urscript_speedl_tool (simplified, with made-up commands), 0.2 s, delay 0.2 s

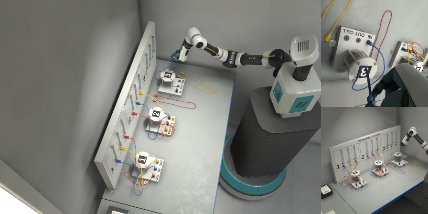R 58 1507 1317, -80 55 23, 25 66 -71, 2, tips 15 36 124, 15 60 126, 7 45 62, -10 43 56, -22 42 51. Base. Camera 1762, -1 85 53, 100 1 0

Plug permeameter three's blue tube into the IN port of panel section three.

speedl(in_tool([0.030, -0.009, 0.118, 0.22, 0.11, 0.77]), a=5)
rq_move(255)
set_thumb([0.000, 0.000, 0.000])
set_index([0.000, 0.000, 0.000])
set_middle([0.000, 0.000, 0.000])
set_ring([0.000, 0.000, 0.000])
set_little([0.000, 0.000, 0.000])
set_base([0.000, 0.000, 0.00])
